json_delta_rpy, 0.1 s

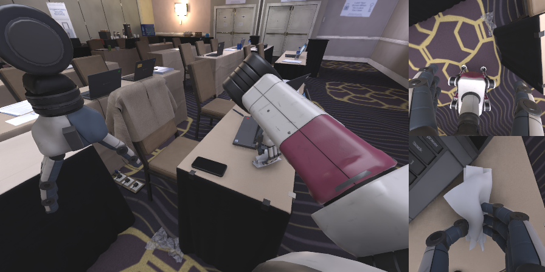R 507 -610 24, -11 1 -99, -99 9 11, 11, tips 0 -13 142, 23 15 145, 0 16 145, -23 15 146. L 531 -21 270, 0 0 -100, 0 -100 0, 126, tips 0 76 145, 23 -74 147, 0 -74 147, -23 -74 147. Camera 219 -53 519, 67 -50 -55, -60 -80 0

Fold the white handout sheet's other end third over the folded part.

{"right": {"position": {"x": 0.2, "y": -0.3, "z": -0.3}, "rotation": {"roll": -0.2, "pitch": -0.5, "yaw": 0.0}, "grip": 0.08, "thumb": {"thumb_x": 0.0, "thumb_y": -2.1, "thumb_z": 0.9}, "index": {"index_x": 0.0, "index_y": 1.2, "index_z": 1.0}}}
